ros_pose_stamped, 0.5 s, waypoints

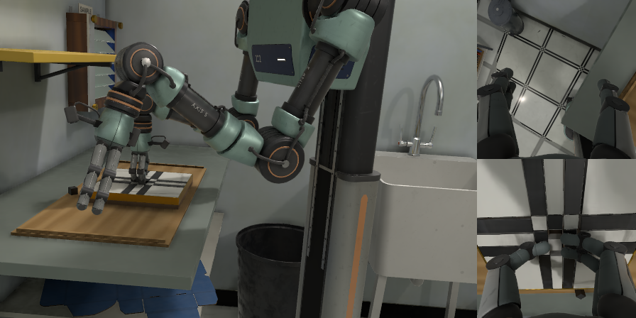R 387 -284 44, 0 0 -100, 36 93 0, 14, tips 0 -18 130, 12 14 131, -12 13 131. L 546 243 175, 36 16 -92, 3 -99 -16, 126, tips 0 75 145, 12 -74 147, -12 -74 147. Base. Camera 562 973 410, -35 -91 -22, -94 34 6
right_pose: {position: {x: 0.3874, y: -0.2844, z: 0.0436}, orientation: {x: -0.185, y: -0.983, z: 0.000, w: 0.002}}
right_gripper: {position: 0.0141}
right_thumb: {thumb_x: 0.0000, thumb_y: -0.0177, thumb_z: 0.1299}
right_index: {index_x: 0.0115, index_y: 0.0135, index_z: 0.1305}
right_middle: {middle_x: -0.0115, middle_y: 0.0134, middle_z: 0.1309}
left_pose: {position: {x: 0.5458, y: 0.2432, z: 0.1751}, orientation: {x: -0.980, y: 0.000, z: -0.182, w: 0.080}}
left_gripper: {position: 0.1261}
left_thumb: {thumb_x: 0.0000, thumb_y: 0.0751, thumb_z: 0.1454}
left_index: {index_x: 0.0115, index_y: -0.0741, index_z: 0.1465}
left_middle: {middle_x: -0.0115, middle_y: -0.0741, middle_z: 0.1465}
base: {forward: 0.0000, left: 0.0000, turn_left: 0.000}

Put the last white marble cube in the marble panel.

right_pose: {position: {x: 0.3777, y: -0.2805, z: 0.0423}, orientation: {x: -0.185, y: -0.983, z: 0.001, w: 0.002}}
right_gripper: {position: 0.0148}
right_thumb: {thumb_x: 0.0000, thumb_y: -0.0187, thumb_z: 0.1299}
right_index: {index_x: 0.0115, index_y: 0.0145, index_z: 0.1305}
right_middle: {middle_x: -0.0115, middle_y: 0.0145, middle_z: 0.1309}
left_pose: {position: {x: 0.5455, y: 0.2434, z: 0.1752}, orientation: {x: -0.980, y: 0.000, z: -0.182, w: 0.081}}
